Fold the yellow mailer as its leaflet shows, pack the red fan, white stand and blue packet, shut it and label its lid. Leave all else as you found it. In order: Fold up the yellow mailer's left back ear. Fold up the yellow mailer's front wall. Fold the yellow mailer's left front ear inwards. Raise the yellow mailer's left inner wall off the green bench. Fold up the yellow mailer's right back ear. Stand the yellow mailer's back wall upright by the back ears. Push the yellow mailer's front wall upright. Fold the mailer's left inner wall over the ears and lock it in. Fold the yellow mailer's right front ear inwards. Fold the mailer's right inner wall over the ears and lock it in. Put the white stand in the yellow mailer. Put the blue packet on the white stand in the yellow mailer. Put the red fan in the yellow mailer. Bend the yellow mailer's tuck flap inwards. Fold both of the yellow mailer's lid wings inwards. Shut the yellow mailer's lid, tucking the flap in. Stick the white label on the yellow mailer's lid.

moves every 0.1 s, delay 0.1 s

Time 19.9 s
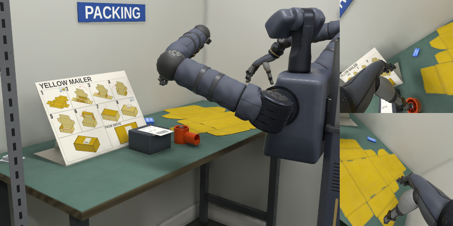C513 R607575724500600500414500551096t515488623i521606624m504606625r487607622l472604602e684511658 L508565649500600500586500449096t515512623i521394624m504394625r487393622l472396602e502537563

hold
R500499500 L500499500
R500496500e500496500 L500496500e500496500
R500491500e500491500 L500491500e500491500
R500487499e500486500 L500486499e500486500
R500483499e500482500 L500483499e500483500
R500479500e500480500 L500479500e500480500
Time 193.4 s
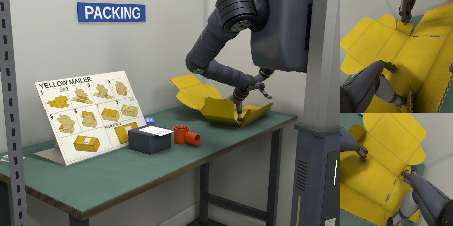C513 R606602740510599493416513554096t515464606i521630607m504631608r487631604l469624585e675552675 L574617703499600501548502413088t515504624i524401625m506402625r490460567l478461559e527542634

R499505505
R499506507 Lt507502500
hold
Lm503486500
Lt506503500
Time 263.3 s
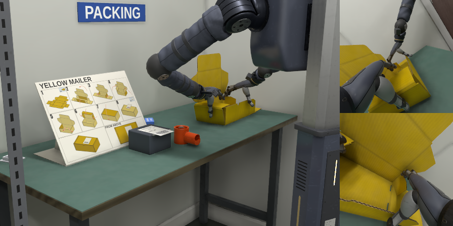C513 R587606748488599512430483570096t515464606i521630607m504630608r487631604l469625583e670519696 L554601704532584544451555432096t515513623i524394624m506394626r490460566l479461560e491543604

hold
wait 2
Rm500487506
Lt500499500
hold
Rm501488506
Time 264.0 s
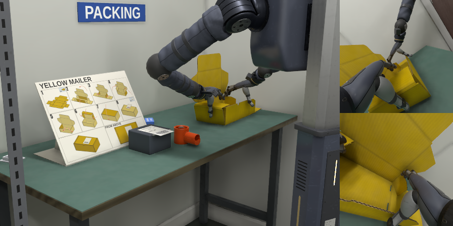C513 R587606748488599512430483570096t515464606i521630607m503630608r487631604l469625583e671519696 L554601704532584544451555432096t515512623i524394624m506394626r490460566l479461560e491543604

Rm501488506
hold
Lt500500499
Lt500499499
Rt500500499 Lt500498500
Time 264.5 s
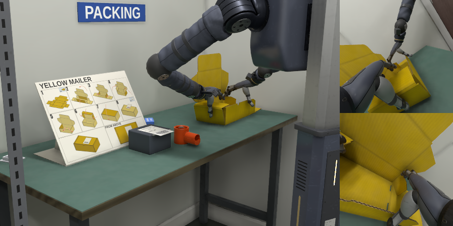C513 R587606748488599512430483570096t515464606i521630607m504630608r487631604l469625583e671519696 L554601704532584544451555432096t516512622i524394624m506394626r490460566l479461560e491543604

Lt500496502
Lt500496502
Rt500501501
Lt500498500
Rm500488505
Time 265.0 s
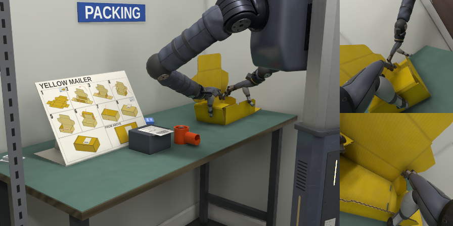C513 R587606748488599512430483570096t515463605i521630607m504630608r487631604l469625583e671519696 L554601704532584544451555432096t515509624i524394624m506394626r490460566l479461560e491543604

Rt500501501
hold
Rm500489506
hold
Rm500490506
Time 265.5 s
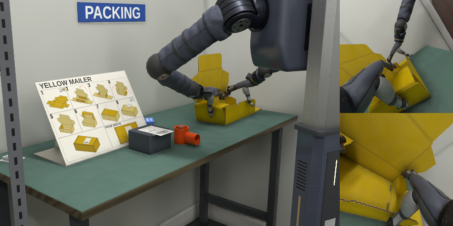C513 R587606748488599512430483570096t515464606i521630607m504630608r487631604l469625583e671519696 L554601704532584544451555432096t516508623i524394624m506394626r490460566l479461560e491543604

Rt501501501
hold
hold
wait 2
Rt500501500 L500502501t500497502i500504501m500501500
L500502501499501501500t499495502i500512501m500510500
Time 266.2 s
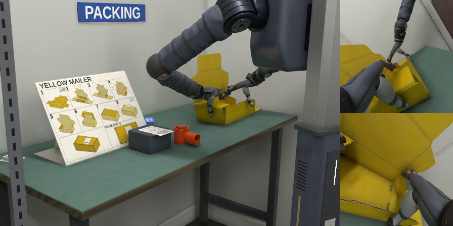C513 R587606748488599512430483570096t515464606i521630607m504631608r487631604l469625583e670519696 L554601704532584544451555432096t515509624i524396625m506394626r490460566l479461560e491543604

R502509497 L501502502t500496501i500514501m500511500
L502501504t500501500i500511500m500511500
Rt500501501 L503502504499500500500i500511500m500512500
R503509497 L502501505498500501500i500511500m500512500
Rm500488506 L502501505i500511500m500512500
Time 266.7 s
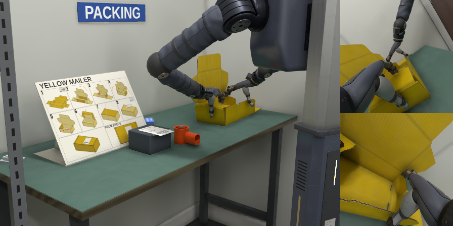C513 R587606747488599512430484570096t515464606i521630607m504631608r487631604l469625583e671519696 L555601705531585542449553432079t515509624i524417626m506414626r490460566l479461560e492541607

R502509498 L503501505499500501500i500510500m500512500
L503502503497500502500i500505500m500505500
Rt499500500 L501504502494500504500i500504500m500506500
L500505502493500505500t500490502i500504499m500503499r500500499l500499499
L499505501493500505500t500491502i500503499r500500498l501499498
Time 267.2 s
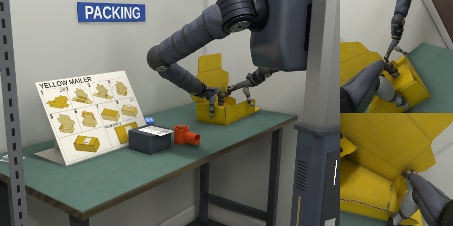C513 R588606747488599512430484570096t515464606i521630607m504631608r487631604l469625583e671519696 L556603706526590536447545428066t515507625i524427626m506426625r490460566l478461560e491534614

Rt500499500m499488506 L500505501493500505500t500491501i500503499m500502499
L500505501492500506500t500493501i500503500r500500498l500500498
L500505501491500506500t500493501m500502500
L500506501491500506500t500497500i499503500
Rt499500500 L499507500492501506500
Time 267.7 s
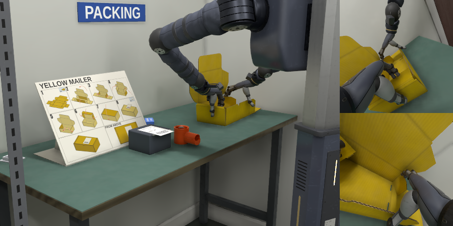C513 R587606747488599512430484570096t514463606i521630607m504631608r487631604l469625583e671519696 L556604706517596523443529423056t515499626i524429625m506427624r490460563l478461557e494519626

Rt501500500 L498508499492500506500t500498500
L498510499492500506500
L497511498492500506500
L496513497493500505500
L496514497494500504500
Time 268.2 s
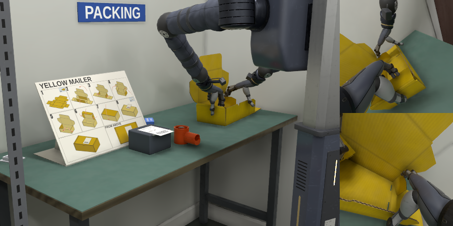C513 R588606747488599511430484570096t515463606i521630607m504631608r487631604l469625583e670519696 L556604705509599513441516421056t515497626i524427625m506425625r490460563l478461557e501507635

L496514497495500503500
hold
hold
hold
hold
Rm499487506
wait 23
L496510496502500498500t500498499i500488500m500489501r500500502l501500502
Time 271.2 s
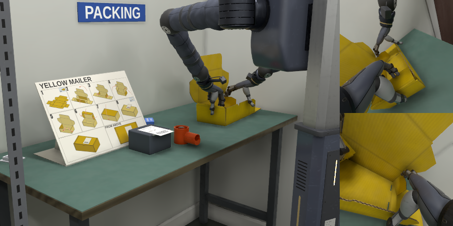C513 R588606747488599511430484570096t515463606i521630607m504631608r487631604l469625583e670519696 L556604705508599511441514421057t515497626i524426625m506424625r490460563l478461557e502505636

L497506496507500495500t500495499i500485500m500487501
L498500497510500492500i500485499m500487500r500500502
Rt499500500 L500494500513500490500i500493499m500496499
Rt499501500 L499494500514500489500t500497500i500502500m500502500
L498496499514500489500t501480498i499512500m500512499r500500499l500500498
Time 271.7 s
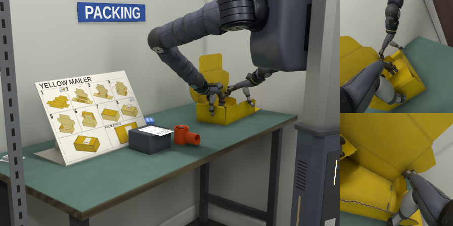C513 R587606747488599512430484570096t514463606i521630607m503629608r487631604l469625583e671519696 L555603704523593530445538426067t515494625i524410625m506412625r490460566l479461559e491527618

L497498500514500490500t502464494i499520499m500519497r500500497
Rt501500500 L497499501514500490500t503463491i499519498m500518496l501500497
Rm501489506 L498499502513500490500t501481496i500508500m500507499r500500497
Rm502489507 L498500502511499492500t499489497i500510499m500509500r500500497l501499498
Rt501500501 Lt497501501i500506500m500505501l500500498
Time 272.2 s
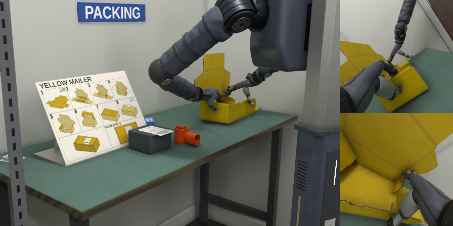C513 R588606748489599512431484570096t514463606i521630607m502630608r487631604l469625583e671519696 L555601704537578550453562437021t518467622i523431625m506431623r490460561l479460556e495551599

Rm503490506 Lt496505501i500502500m500502501r500500497l500500498
L500500503501500499500t497505501i500499500m500499501l500500498
Rt500501500 Lt498499500i500501500m500501500r500499498l500499498
Rm502490506 L500501502t500498500i500501500m500501500
Rm502490505 Lt500498500r500498500l500499501
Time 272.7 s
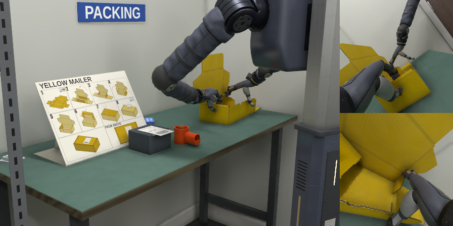C513 R588606748488599512431483570096t515464606i521630607m504630609r487631604l469625583e671519696 L555601704538577552455564438026t515474624i523433625m506434624r490459558l478460553e496552598

L500501502499500501500t500495499i500501500m500501500r500499502l500500502
Rm501490505 L502502503494498504500r500500503l501501503
L503503505490496507500t500494499m500501500r500501503
R501510498 L503504505487497509500i500501500
R500510498 L502505505486499509500m500501500r500500501l500500501
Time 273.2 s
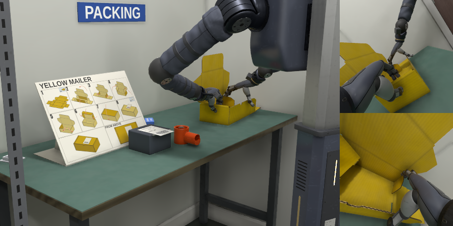C513 R588606748489599512431484570096t515464606i521630607m505630609r487631604l469625583e671519696 L556602705530585543452552430025t515474624i523434625m506434624r490459562l479460556e492542606

L501507505486500510500i500501500r500500501
L501508504486500510500
Rm500491504 L500509503487500509500i500501500m500501500
Rt501500500 L500509503487500508500
L499508503488500508500t501495499i500503499m500503499
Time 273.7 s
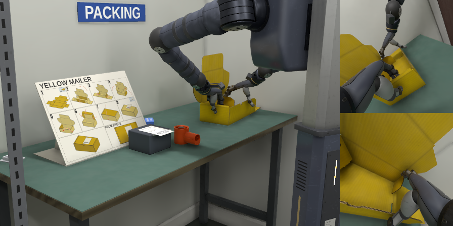C513 R588606748488599512431484570096t515464606i521630607m504630608r487631604l469625583e671519696 L556605705515597521445525420022t515472623i523434625m506435624r490459563l479460557e495517627

L498507502490499507500t501494499i500504499m500504499
R501509498 L498507501493499505500t501493499i500504499
L497506500t500493499m500503500r500500499
L497507499500500500500t500492498i500503499m500503499l500500499
L497507499502500498500t500491498i499504499m499504499
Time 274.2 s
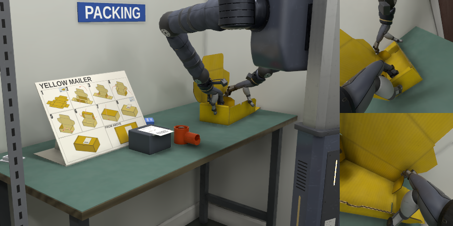C513 R588606748489599511430484570096t515464606i521630607m504630608r487631604l469625583e670519696 L555607705508599512444514418015t516468623i523438624m507438624r490459561l479460556e501508635

L497507498503500497500t500490498i499505500m499505499
L496508498503500497500t500489497i499505499
Lt500488496i499506498m500506498
L497508499t500487496i499507498m500507498
Rt500500501m500491506 Lt500486496m500507497r500501499l501500499
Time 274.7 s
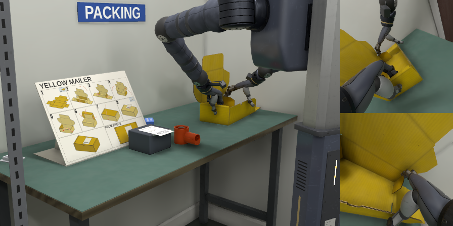C513 R588606748489599511430484570096t515464606i521630607m504630608r487631604l469625583e670519696 L555607704510598516444519419009t516466623i523441624m506442624r490458561l478460556e498512631

Lt500485495i500507498
Lt500483495i499508498m500508497
Rt499500500 Lt501482494i499509497r500500499l500499499
Lt501481493m499509496
Rt498500499 Li499510496
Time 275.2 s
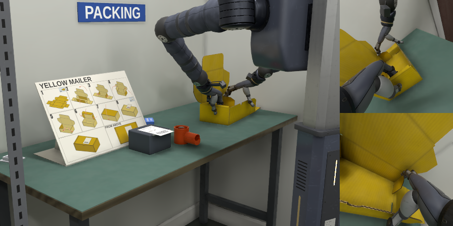C513 R588606747488599512431484570096t514464607i521630607m504630608r487631604l469625583e671519696 L555607704510598516444519419007t516464623i523442624m506442624r490458560l479459554e498513631

Lt501480492m499510495
Rt500500499m501491505 Lt500482494i498509497m500509496
Rt501500500 L499505501t500493498i499504499m500504499
Rt502501500 L501503503t500501500i500499500m500499500r500500501
R499509499 L502502504t500502500i500498500m499498500r500500501
L502503504t500502500i500497500m500497500r500499500
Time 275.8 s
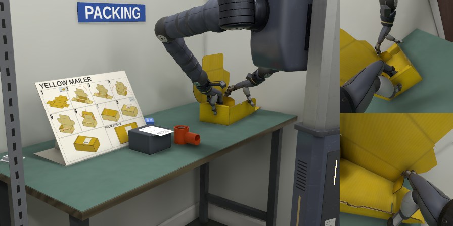C513 R588606748489599512431484570096t515463605i521630607m504630608r487631604l469625583e671519696 L555607704510598516444519419010t516466623i523441625m506441624r490458560l479459554e498512631

Rm501492505 L502504504499500500500t500502500i500496500m500496500
R500510499 L502505504t500506500i500492500m500491500r500501502l500500502
Rt501500501 L502506505498500501500t500508500i500491500m500490500r500503504
Rm501491505 L502506504t499507500i501492500r500502504l500500503
L501507502498500501500i501495501m500498501r499501504
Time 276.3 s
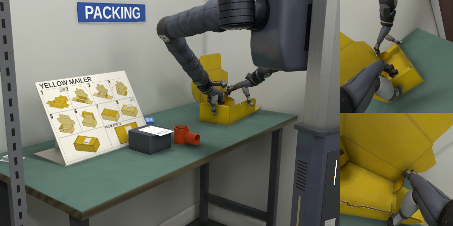C513 R587606748488599512431483570096t515464606i521630607m504631608r487631604l469625583e670519696 L556607706509599515444517419031t516476624i523430625m506430625r490459561l478459556e501511634

Rm500490505 Lt500500501i500497501r500501508l501502503
L500506501t500492500i499502500m500502500r500501506
Lt501490499i499504499m500503499r500500503l500501500
Lt501490498i500505499m500504499r500499501l500499498
Rm500489505 Lt501490498i500505500m500505499r500499500
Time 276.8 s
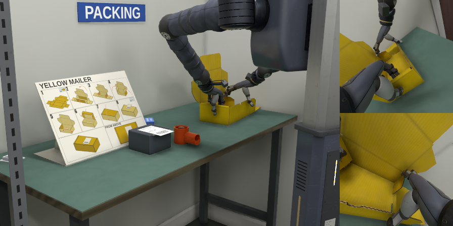C513 R587606748489599512430484570096t515464606i521630607m504631608r487631604l469625583e670519696 L556607706508599514444516418030t515475624i523429625m506430625r490460562l478461558e502510635

Lt501489498i500504500m500504499l501499498
L500507501498500499500t501487497i500504499m500503499
L500507500498500500500t501486496r500500501
L500506499t501485496m500502499
L499506499t501484496i499502500m500503499
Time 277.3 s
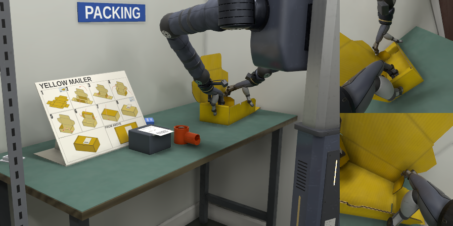C513 R587606748489599512430484570096t515464606i521630607m504631607r487631604l469625583e670519696 L556607706506599512444514418024t515473624i524434624m506434624r490458560l479460556e503508636

Rm501489506 L499505499500500497500t501484496m500503499
L498505498501500497500t501482495i499505499m500505499r500501501l500500499
L498505497502499497500t502481494i500506498m500506498
L498505498502499497500t502480494i500507498m500507498r500501500
Rm500489506 L498505498t502479493
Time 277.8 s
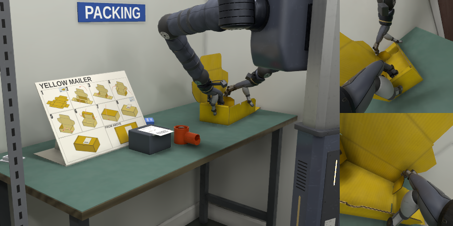C513 R587606748488599512431483570096t516464606i521630607m505630608r487631604l469625583e670519696 L555607705508599515444517419017t515469624i523437624m506437623r490458560l479460555e499511633

Rt499500500 L498504498501500498500t502478493i499505499m499506498
Lt502477492i499505499m499506498l500500499
Lt502477491i499506498m500506498r500501500
Rm500489506 Lt502476490i500507498m500506498
Lt502475490m500507498r500501499
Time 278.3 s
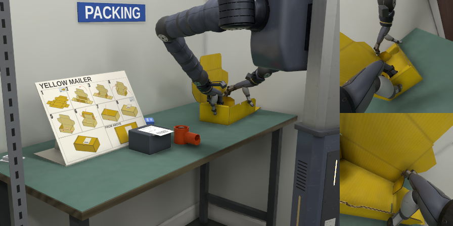C513 R587606748488599512431484570096t515464606i521630607m504630608r487631604l469625583e670519696 L555607704509598516443518419010t515466623i522441623m506441623r490457560l478460554e498512632

Lt502474489i499507498m499507497
Lt503472488i499508498m499508497
Lt503471487i499509497m499509496
Rm500489507 Lt503470487r500501499l500499499
Lt503469486i498509497m500510496
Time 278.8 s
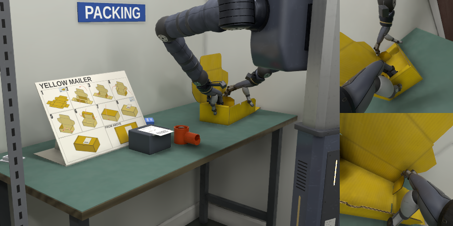C513 R587606748488599512430483570096t515464606i521630607m504630608r487631604l469625583e670519696 L555607704509598516444518419007t515465624i523442624m505443623r490457559l478459554e498512632

L500505500500499498500t503469485i498510496m500510495
L501508501t503468485m500511495r500501499
Rt500500499 L501511501t503467484i498511496m500511494l501500499
L501513501498499499500t504466483r500501499
L501515501i498512495m499512494
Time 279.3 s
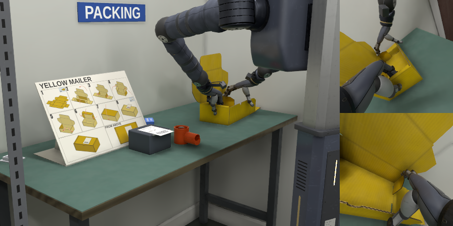C513 R587606748488599512431483570096t515463606i521630607m504631609r487631604l469625583e670519696 L555607704509598516444519419006t515464624i522443624m506443623r490456558l478459553e499512632

Rm501489505 L500517501497499499500t505465482
R500510499t501501501 L500519501497499499500t505464481i499512495m499512494
L500521501496499500500t505463480i499512494
Rm501488505 L501523501496499500500
L501524501496499499500t505462478i497512494m499511493r500501499l500500499
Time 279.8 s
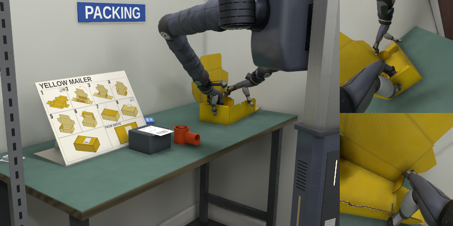C513 R587605747489599512430484570096t515464606i521630607m503631608r487631604l469625583e669519697 L555608704505599513444514419003t516464623i523446623m507446622r490456557l479459552e503508636

L501525500495499499500
L501527500495499500500t505460477i498512494m498511493
L501528500494499499500
L501528500494499499500
Rt500499500 L501529500495499499500
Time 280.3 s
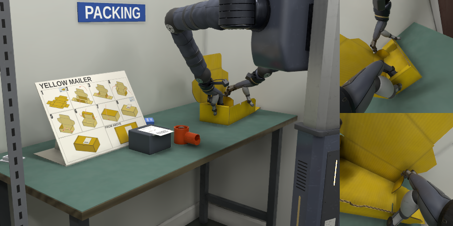C513 R587605747489599511430484570096t515464606i521630607m504630608r487631604l469625583e669519697 L555608705501600507443506418003t516464623i523446622m507446621r490456555l478459551e509503641

L501528500496500498500
Rm501491505
hold
hold
Rm501492504
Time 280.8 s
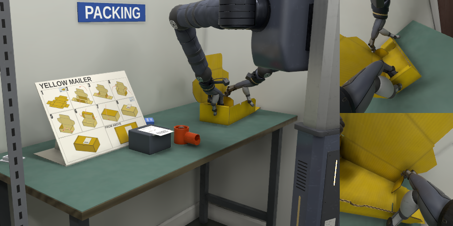C513 R587605747489599512430484570096t515463606i521630607m504629609r487631604l469625583e669519697 L555608705500600505443504418003t516464623i523446622m507447621r490456555l478459551e511502642

hold
hold
hold
Rm501493504
hold
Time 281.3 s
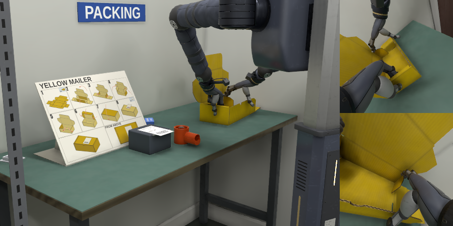C513 R587605747489599512431484570096t515463606i521630607m504629609r487631604l469625583e669519697 L555608705499600505443504418003t516464623i523446622m507447621r490456555l478459551e511502642

L501527499498499497500e495527494
Rm501494503 Le494527493
hold
Le495528494
Rm500494504
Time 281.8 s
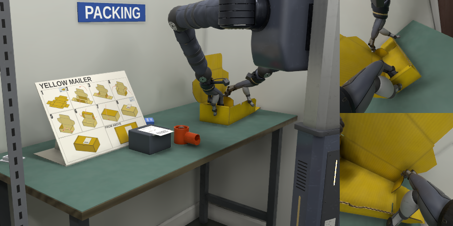C513 R587605747489599512431484570096t515463606i521630607m504630608r487631604l469625583e669519697 L555608705499600505443504418003t516465623i523446622m507447621r490456555l478459551e509504641

Rt499501500m500494504 Le494527492
Le493530491
Le491534489
Le489537485
Le489541482
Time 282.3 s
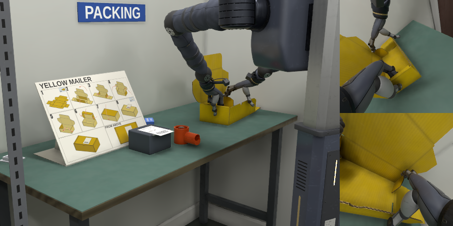C513 R587605747489599512431484570096t515464606i521630607m504630608r487631604l469625583e670519697 L555608705500600505443504418003t516465623i523446622m507447621r490456555l478459551e504510636

Rt501500501m500494504 Le495534487
hold
Rm501495503
hold
hold
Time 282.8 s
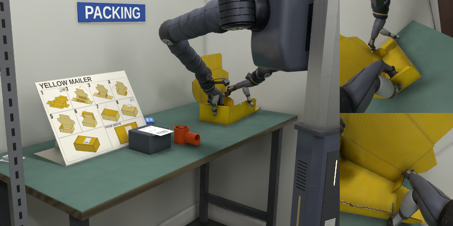C513 R587605747489599511430484570096t515464607i521630607m504630608r487631604l469625583e669519697 L555608705500600505443504418003t516465623i523447622m507447621r490456555l478459551e501515633

R500510504 L500528499497499498500e505518498
R500510505t500500499 L500530499496499499500e506521498
R500510505 L500532499495499499500e508521499
R500510506 L501533499494499500500e509520499
L501533499493500500500e510520500
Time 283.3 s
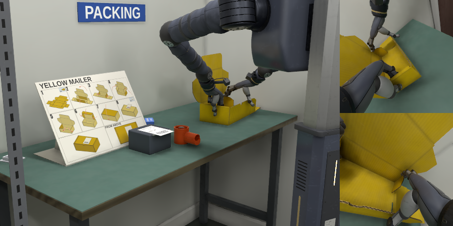C513 R588605747489599511430484570096t516464606i521630607m505630608r487631604l469625583e669518697 L555609705497600502444500417003t516465623i523447621m507447620r490457554l478459551e503517634

R500511505m500496503 L501531499494500500500e509520500
R499506506499500500500 L499505506499500500500e500500500
hold
hold
Rt499500501m500497503 L503505502
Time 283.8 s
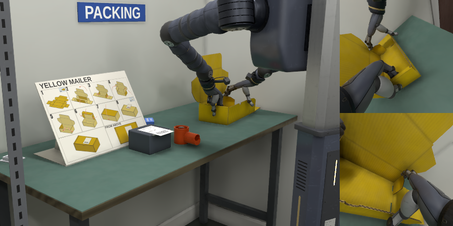C513 R587605749488599512431483570096t516463605i521630607m504629609r487631604l469625583e670519696 L554609706495600499443496418003t516465623i523447621m507447621r490456555l478459551e503516634

Rm500498502
hold
hold
R499503500
R500499500m500498501
R501488501499499499500
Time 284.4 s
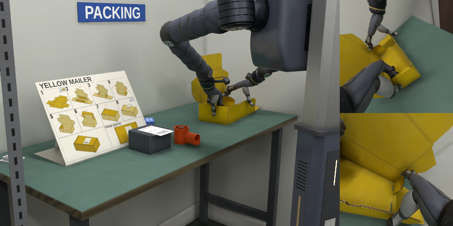C513 R587605749489599511431484570096t515463606i521630607m504629610r487631604l469625583e670518697 L554609706496600499443497418003t516465623i523447621m507447621r490456555l478459551e503516634

R503475502499497499500m500501499
R511471501499491500500m500502498
R519474499499486500500m500502498
R521479499499485501500
R519483501499486501500
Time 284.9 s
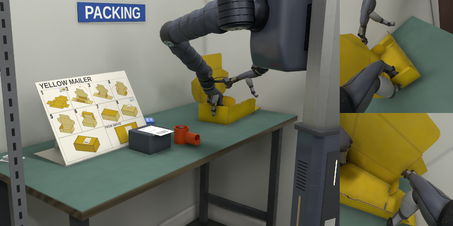C513 R594591747487599509419484557096t515463606i521630607m504630608r487631604l469625583e673498699 L554609706495600499443497418003t516465623i523447621m507447621r490456555l478459551e503516634

R513491502500491500500
hold
R501503501
hold
hold
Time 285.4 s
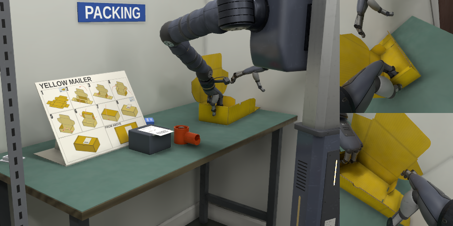C513 R597588748486599508415484550096t515463606i521630607m504630608r487631604l469625583e669489699 L554609706495600499443497418003t516465623i523447621m507447621r490456555l478459551e503516634

Rt501502502i500497503m500495503r500499501
Rt501508507i498490509m500466508r500480509l501494507
Rt502515512i496484513m501431493r500439506l503464522
Rt498520513i495483511m502428469r502418475l508427510
Rt499516509i497486507m502455463r503438455l509425474
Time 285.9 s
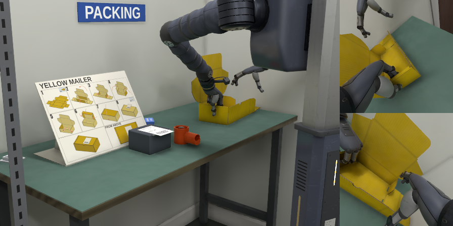C513 R597588747486599508415484550095t515478619i517615620m505561601r487566607l473583605e669489699 L554609706495600499443497418003t516465623i523447621m507447621r490456555l478459551e503516634

Rt501509504i499491504l506455458
Rt501504501m501496491l502488469
Rm500498495l500500488
Rt499500500r500500498
Rr500500498l501500498
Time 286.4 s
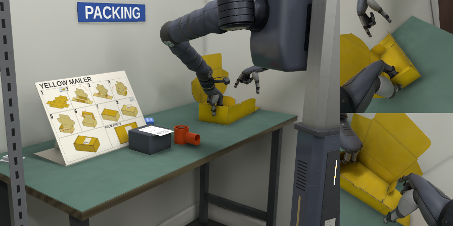C513 R597588747486599508415484550072t515488623i516606623m506544575r490540569l478539562e669489699 L554609706495600499443497418003t516465623i523447621m507447621r490456555l478459551e503516634

Rr500500498l501500498
Rr500500498
hold
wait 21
R498502487499502500500t500512502i499488502 L496504491500502498500
R496502472499504501500t500517501i499482498 L488503479500504498500
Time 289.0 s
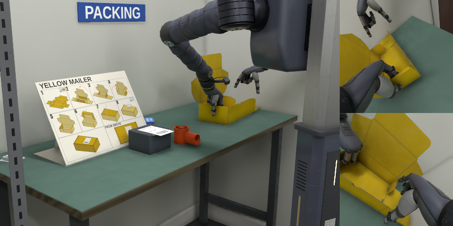C513 R596588745486599507415485551068t515490623i515602624m506544574r490540567l479539559e673491699 L553609705496600500442498418003t516464623i523446622m507446621r490456556l478459551e501516633

R501502465501505502500t500516497i499484495e552544481 L482503471499505499500t506461478i497513494m498513493r500501500l500499500
R505501463502505502500t500511491i500487486e541541479 L480503466499505500500
R505502460502506502500t501512484i501489486e535537477 L478503466500506500500
R507505458502507503500t501510486i502490490e530530477 L475504467500508499500
R509507455503507503500t501512491i502490496 L475504467499509499500t505462479i498516493e475503469
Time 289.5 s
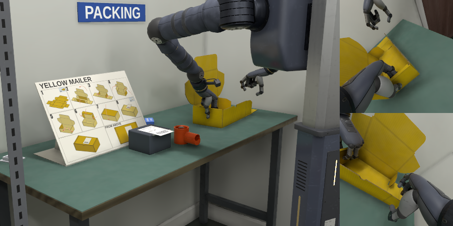C513 R599590724484598511422481560030t516515609i516576609m506544574r490540567l479539559e696512687 L543609689497600500433498426003t516463623i522444622m506446621r490457556l478458551e489512622

R511507452503507503500t501510497i501490499 L476504467499509500500
R510507448503508503500t501511499i500495500 L476504467499509500500
R508506445503509503500t501506500i500498500 L475504467500510500500
R503506442503510502500t500500499i501495498m500500499r500500498 L474504467500511499500
R500505441502510501500t500496500i501497500m501500500r500500499e495526492 L474504468499511499500
